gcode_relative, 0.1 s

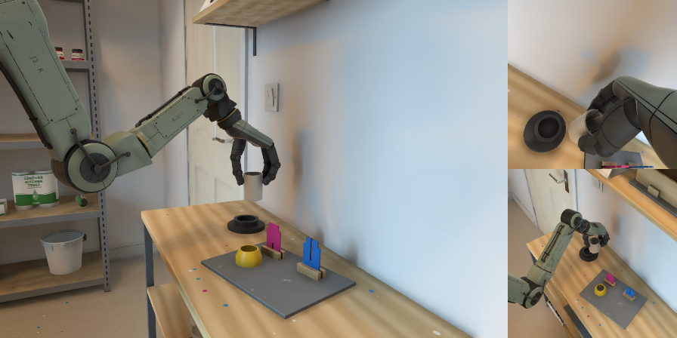R 650 59 980, 0 -2 -100, 96 -29 0, 46, tips 20 21 149, 28 86 150, 5 86 150, -16 80 145. Camera 68 -763 1201, 57 80 -19, 82 -58 1

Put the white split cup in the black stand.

G91 G1 X3.8 Y16.1 Z-11.9 A0.3 B-0.3 C1.9 S31.3
